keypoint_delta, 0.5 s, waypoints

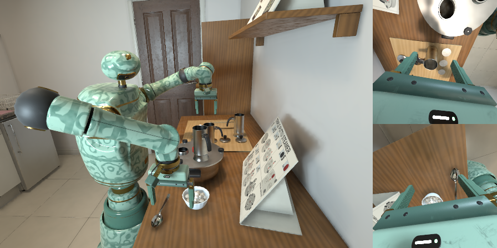R -69 427 503, 0 100 1, -98 0 19, 110. L 89 300 1034, 1 100 8, -98 0 22, 84. Base. Camera 1388, -2 33 94, 100 6 0

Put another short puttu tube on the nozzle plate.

R500500500500500500500500500 L519574603531501536464499424 B500500500
